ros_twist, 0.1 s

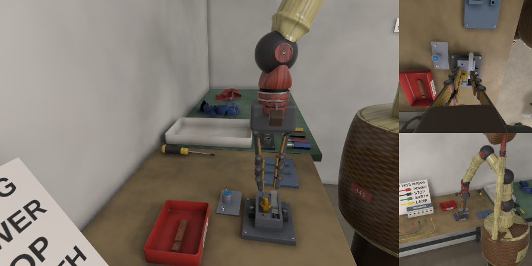R 487 4 98, 3 7 -100, -92 39 0, 23. Camera 753 448 412, -22 -91 -36, -97 25 -4

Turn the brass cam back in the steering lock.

twist: {linear: {x: 0.032, y: 0.030, z: -0.023}, angular: {x: 0.06, y: -0.04, z: 0.10}}
gripper: {position: 0.028}
